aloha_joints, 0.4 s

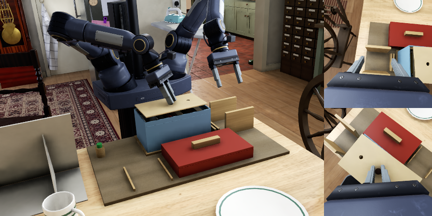R joints 32 44 60 99 116 -52 13, 549 -123 933, 35 26 -90, 60 -80 0, 17. L joints 5 31 26 101 116 -38 49, 571 125 951, 52 -7 -85, -14 -99 -1, 80. Torso joints 469. Camera 1518 -647 1364, -83 41 -39, 47 88 -7
[0.092, 0.550, 0.454, 1.761, 2.027, -0.660, 0.851, 0.73, 0.564, 0.774, 1.052, 1.721, 2.023, -0.905, 0.222, 0.15, 0.469]

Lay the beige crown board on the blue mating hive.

[0.093, 0.550, 0.454, 1.761, 2.027, -0.660, 0.851, 0.73, 0.555, 0.778, 1.039, 1.723, 2.012, -0.898, 0.244, 0.08, 0.469]
